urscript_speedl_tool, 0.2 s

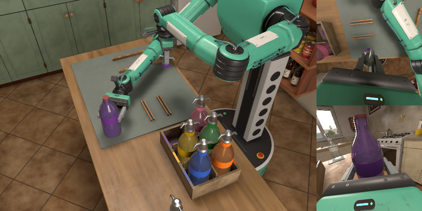R -220 932 854, -23 1 -97, -97 -2 23, 79. L 22 802 1080, 2 100 -1, -13 2 99, 27. Base. Camera 1055, -1 71 70, 100 2 0

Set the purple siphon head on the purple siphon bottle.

speedl(in_tool([0.107, -0.122, -0.118, 0.07, 0.00, 0.01]), a=5) # right
rq_move(94) # right
speedl(in_tool([0.099, 0.074, -0.104, 0.24, -0.07, -0.65]), a=5) # left
rq_move(254) # left
set_base([0.000, 0.000, 0.00])
